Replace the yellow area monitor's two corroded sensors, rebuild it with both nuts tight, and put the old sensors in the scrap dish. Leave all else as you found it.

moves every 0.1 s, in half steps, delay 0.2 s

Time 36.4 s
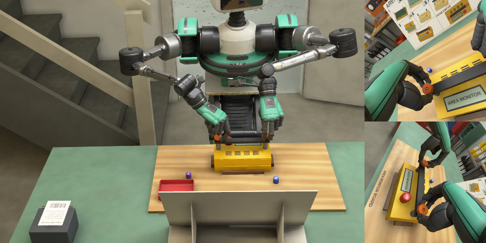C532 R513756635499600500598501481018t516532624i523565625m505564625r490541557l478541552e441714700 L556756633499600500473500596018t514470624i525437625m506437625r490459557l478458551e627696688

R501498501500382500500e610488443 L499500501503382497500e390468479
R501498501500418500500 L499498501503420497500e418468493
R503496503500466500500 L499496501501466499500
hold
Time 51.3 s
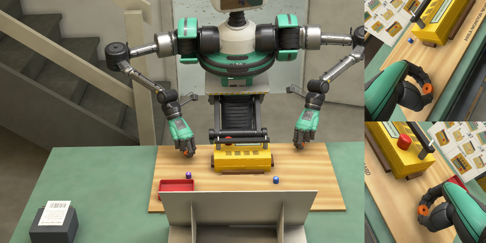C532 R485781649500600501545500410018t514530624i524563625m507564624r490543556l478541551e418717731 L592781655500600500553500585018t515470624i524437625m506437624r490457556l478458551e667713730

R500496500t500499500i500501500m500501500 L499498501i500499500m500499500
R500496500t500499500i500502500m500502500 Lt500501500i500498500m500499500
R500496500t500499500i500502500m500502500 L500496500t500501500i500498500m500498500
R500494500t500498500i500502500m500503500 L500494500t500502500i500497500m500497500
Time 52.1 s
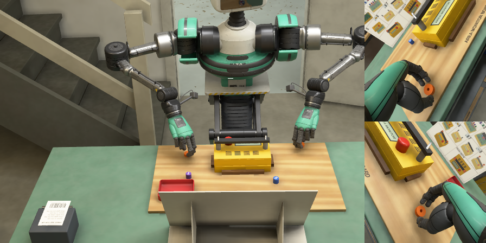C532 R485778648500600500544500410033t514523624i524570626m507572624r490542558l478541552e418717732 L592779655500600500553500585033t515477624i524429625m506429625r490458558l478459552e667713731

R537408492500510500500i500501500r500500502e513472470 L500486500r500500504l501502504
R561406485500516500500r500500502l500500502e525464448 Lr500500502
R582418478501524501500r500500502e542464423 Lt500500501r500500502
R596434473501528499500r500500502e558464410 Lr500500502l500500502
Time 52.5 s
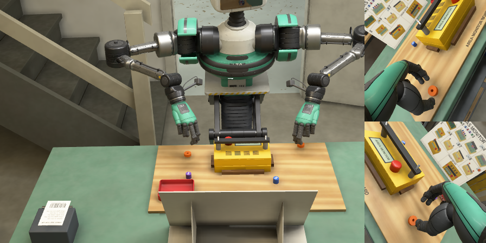C532 R492760646500600500538500408040t514519624i524574625m507575625r490541563l478540556e420711726 L592775655501600500553500585040t515481624i523426625m506426625r490459564l479461557e667713732

R608452470501530499500r500500502l501500502e576460403
R612464469500532500500
R611478470500532500500
R605494473500532500500
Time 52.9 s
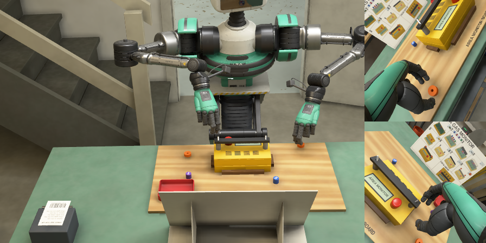C532 R514748639500600500516500401041t515519624i524574625m507575625r490541566l479540559e436703706 L592775655501600500553500585040t515481625i523426625m506426625r490459566l478461559e667712732

R585516478500526500500
R560534484500518500500e563502464
R530536490
R509528497
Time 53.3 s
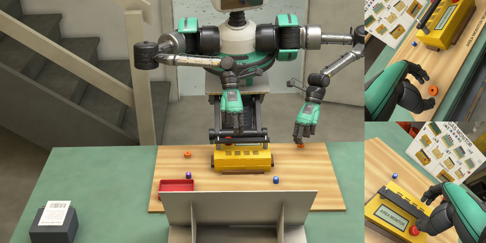C532 R533751634500600501497501400041t515519624i524574625m507575625r490541566l479540559e455701693 L593775655500600500553500585040t515481625i523426625m506426625r490459566l478461559e667713732

R501516501499500499500
hold
hold
hold
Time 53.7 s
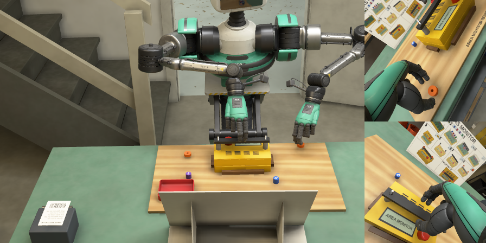C532 R534754634500600500496500400041t515519624i524574625m507575625r490541566l479540559e456703692 L592775655500600500553500585040t515481625i523426625m506426625r490459566l478461559e667713732

hold
R497510497500502500500t500505500i500494500m499495500 Lt500498500
R499520496500504500500 Lt500493499i500503500m500502500r500500499
R500522497t500505500i500494500m500495500 Lt500497500i500502500m500501501r500501500
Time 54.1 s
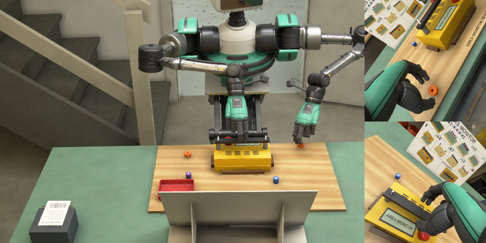C532 R534755634500600500495500400038t515520624i524573626m507573625r490541566l479540559e456703692 L592775655500600500553500585040t515481625i523426625m506426625r490459566l478461559e667713732

R500518500t500504500i500494500m500495500 Lt500496499i500502500m500501500
R500510500t500504500i500494500m500495500 Lt501491498i500505499m500504499r500500498l501499499
Rt500504500i499494500m500495500 Lt500501500i500501500m500502500r500499500l500500501
R500500500t500505500i499494500m500495500 Lr500500501l500500501
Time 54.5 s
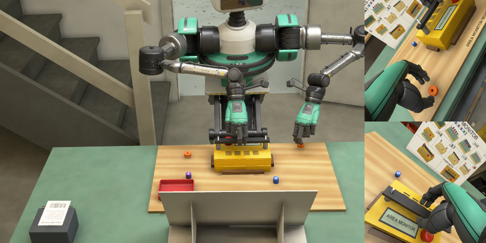C532 R534759633500600500494500400024t515526624i524564626m506566626r490541566l479540559e456705691 L592775655500600500553500585030t515474624i523429625m506428625r490460566l479461559e667713732

Rt500505500i500496500m500495500
Rt500499500i500499500m500494500
Rt501505499i500496499m500498499
Rt501512497i499493498m500496498r500500498l500500499 Lt500501500
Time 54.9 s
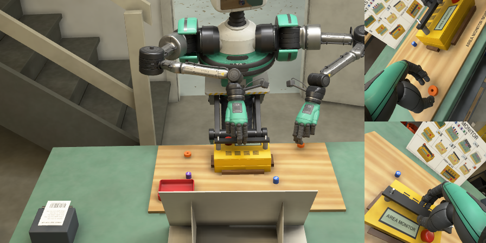C532 R534759633500600500494500400019t515527625i524561626m506561626r490541566l479540559e456705691 L592775655500600500553500585033t515477624i523429625m506429625r490460566l478461560e667713732

Rt502519494i498490496m500494496r500500497l500500497 L497496500
Rt502519494i498490496m499493496 L492482497
R499496501r500500497l501500498 L482464490
R499484501r500500497l501501498 L458446474
R500468500l501501498 L435436460
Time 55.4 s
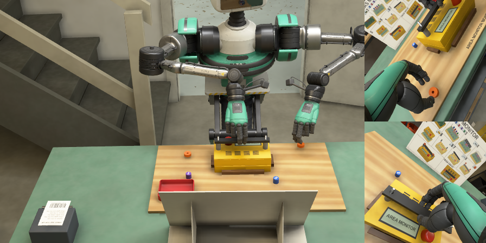C532 R534759633500600500494500400017t515529624i524561626m506561625r490540563l479540556e456705691 L591771654500600500553500585034t515478624i523429625m506429625r490460566l478461560e667711730

R500456500i498489497m500492497r500500497l500500498 L420432452
R494452500l500500498e497474506 L413432448e446444416
R465456501 L412432447499502501500e436442423
R431464501r500501498l500501498 L416438451
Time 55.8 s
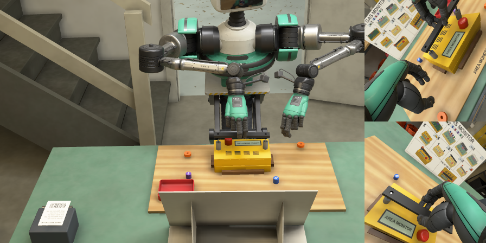C532 R533751633500600500494500400017t515529624i524561626m506562625r490540559l479540554e456701692 L575757644501600500553499585034t515478624i523429625m506429625r490460566l478461560e657701713

R398482499 L424456457
R378498499 L437476464
R373506499r499501499l500501499e416512566 L461500477
R373508499499500501500 L483514488
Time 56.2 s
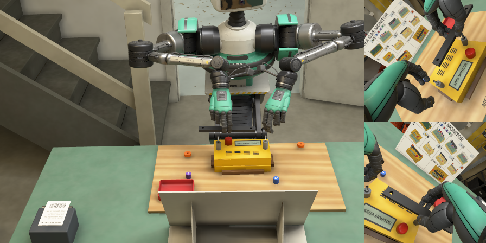C532 R517747633500600500494500400017t515529624i524561626m506561625r490541557l479541552e446701698 L560748635501600500554499584034t515478624i523429625m506429625r490460566l478461560e647694702

R374508500 L497514497
R378512501t501517495r500501499
R393528499
R414550498e468520548
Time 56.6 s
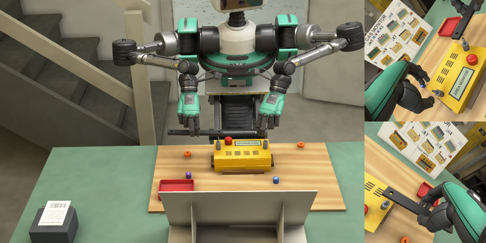C532 R487749633500600500494500400017t515529624i524561626m506561625r490542556l478542551e426706717 L557750632501600500554500584034t515478624i523429625m506429625r490460566l478461560e642694698

R451570498e481516529 L500500500501500501500
R483582500
R500588500
R503584500
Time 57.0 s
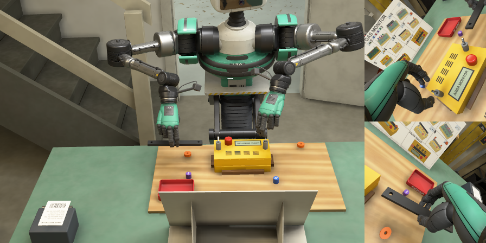C532 R475763633500600500494500400017t514529624i524561626m506562625r490543556l478542551e422711723 L556750632500600500554500584034t515478624i523429625m506429625r490460566l478461560e642694698

R500568500500502500500
R500550500
R500532500
R501518501
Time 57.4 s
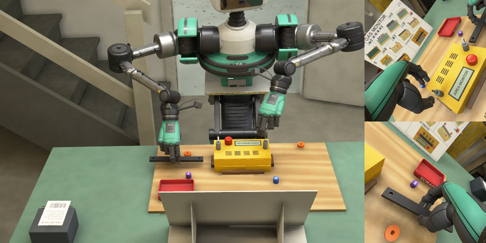C532 R475779633500600501494501400017t514529624i524561626m506562625r490543556l478542551e422716722 L556750632500600500554500584034t515478624i523429625m506429625r490460566l478461560e642694698

R500512503
R500510500
hold
hold
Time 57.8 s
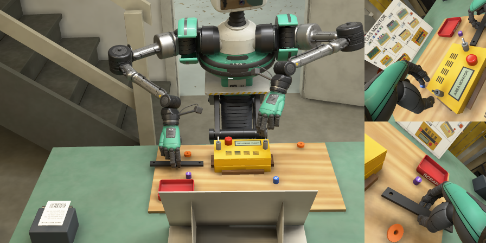C532 R475782633500600500494500400017t514529624i524561626m506562625r490543556l478542551e422717722 L557750632500600500554500584034t515478624i523429625m506429625r490460566l478461560e642694698

Rt503517495
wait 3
Rt502509498i499495498m500496499 L499518501t500495500i500505500m500505500
Rt499500500i500499500m500499500 L497538503
R500498500t500499500i500501500m500501500 L497548503i500505500m500505500
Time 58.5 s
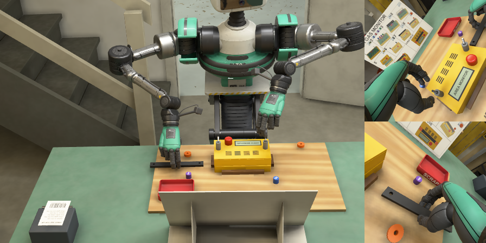C532 R475782633500600500494500400017t514529624i524561626m506562625r490543556l478542551e422717722 L556752633500600500554500584032t515477624i523430625m506430625r490460566l478461560e642695698

R500496500t500499500i500501500m500502500 L499548501t500496500i500505500m500505500e496512493
Rt500499500i500502500m500502500 L500538500t500496500i500505500m500505500e499508496
R501494501t500498500i500503500m500503500 L500524500t500496500i500505500m500505500e500508497
R500484503t500492500i500510500m500508500r500500503l501498502 L501512501t500496500i500505500m500505500e500504500
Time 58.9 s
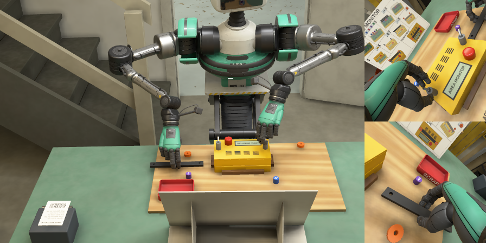C532 R475782633500600500494500400021t514527625i524563626m506564626r490543556l478542551e422717722 L556761633500600501554499584019t515471624i523437626m506437625r490460566l478461560e641698696

R504472501500498500500t501494500r500499504l500499503 Lt500496500i500505500m500505500
R523450500500490500500t501497500r500497504l501498506e503480494 Lt500496500i500506500m500505500
R547430502500482500500i500502500r500498505l500499504 Lt500499499i500501499m500501499
R575422505499470501500i500500499r500499505 L500500500t501493498i499503498m500502498r500500499l500500499
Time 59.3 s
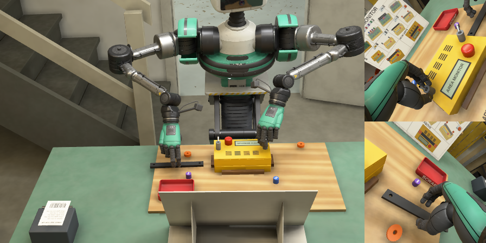C532 R477776633500600500497500400036t515521625i524572626m506571626r490541560l478540555e422715722 L556763633500600500554500584011t515468625i524442626m506442626r490460566l478461560e641698696

R596422507499462501500r500501503l500500502 Lt501487496i499504498m500504497r500500497l501500497
R603422505500460500500r500500502 Lt501485495i499506498m500506497
R599424504501460499500r500500502e534468458 L500496500i499507498r500500497l501499497
R588438504500464500500l500500501e533472462 L500482500r500500497l501499497
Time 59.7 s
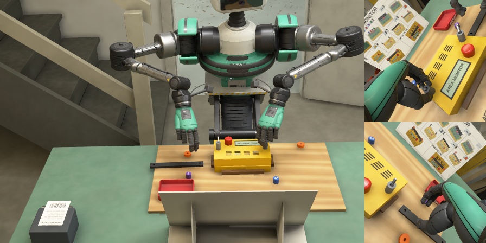C532 R496759634499600500522500402036t515521625i524572625m506572626r490540565l478540558e427709715 L556763633500600500554500584009t515466624i524442625m506442625r490460564l479461557e641698696

R574452504499472499500e530480468 L500466500t502487496r500500497
R551480503501480499500e520494478 L499454501r500500497l500500498
R528498500500488500500e513496487 L499444501
R510508502l501499501 L499444501r500500497l500500498
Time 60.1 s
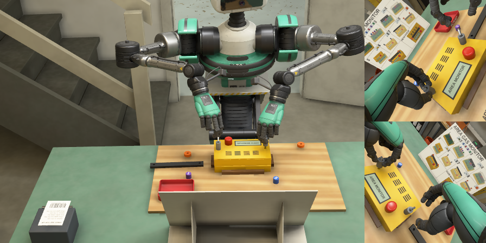C532 R511749635500600500543500410036t515521625i524572625m506572626r490540566l478540559e433705708 L556757633500600500554500584009t515466624i524443625m506442625r491460560l479460554e642696697

L503446503
L522474517
L545498529r499499499l500499499
R503498500 L560532539
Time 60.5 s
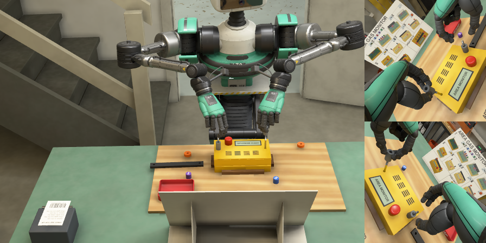C532 R512750635499600500545500410036t515521625i524572625m506572626r490540566l479539560e434705707 L558747634500600500554500584009t515466624i524443625m506442625r491460558l479460552e644693700

L569558545
L565572543499500499500r500498499l500499499e552534553
L555576536
L539576526
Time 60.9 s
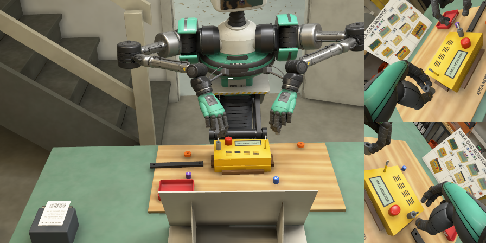C532 R513750635499600500545500410036t515521625i524572625m506572626r490540566l479539560e434705707 L571758643500600499554500584009t515466624i524443625m506442625r490459557l478459551e655700710

L528572517
L515558510
L507544504
L501528501
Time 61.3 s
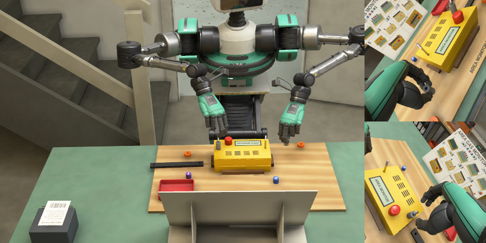C532 R513750635499600500545500410036t515521625i524572625m506572626r490540566l479539560e434705707 L578772647500600500554500584009t515466624i524443625m506442625r490458556l478458551e660707715

L500518500
L500512500
L500510500
L500506500
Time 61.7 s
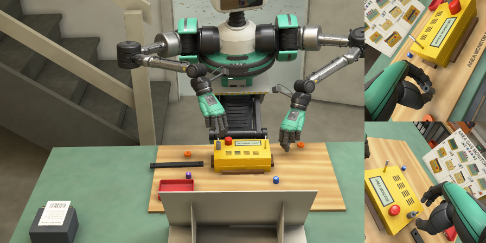C532 R513750635499600500545500410036t515521625i524572625m506572626r490540566l479539560e434705707 L578777648500600500554500584009t515466624i524443625m506442625r490458556l478458551e660708715

hold
hold
R501520501t500504500i500498500m500496500 Lt502490497i499506498m500504498
R501542501500500497500t500506500i500496500m500494500 L500496500t501497499i500502499m500501499
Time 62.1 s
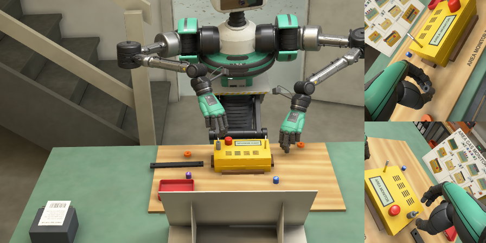C532 R513750635499600500545500410036t515521625i524572625m506572626r490540566l479539560e434705707 L578778648500600500554500584009t515466624i524443625m506442625r490458556l478458551e660708714

R501552501t500506500i500496500m500494500 L500496500t500501500i500499500m500499500
R500548500500500500500t500505499i500496500m500494499 L500496500t500501500i500499500m500499500
R500538500t500505500i500496500m500494500 L500496500t500502500i499498500m500498500
R500524500t500504500i500496500m500495500 L501496501t500502500i500498500m500498500
